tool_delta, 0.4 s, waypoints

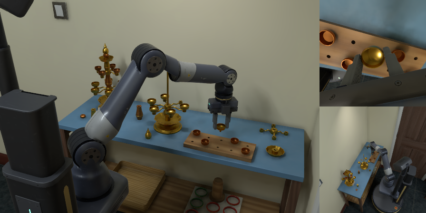R 246 690 1157, 0 100 0, 99 0 15, 41. Base. Camera 774, -1 46 89, 100 1 0

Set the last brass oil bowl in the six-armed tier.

R609448415500500509490 B500500500
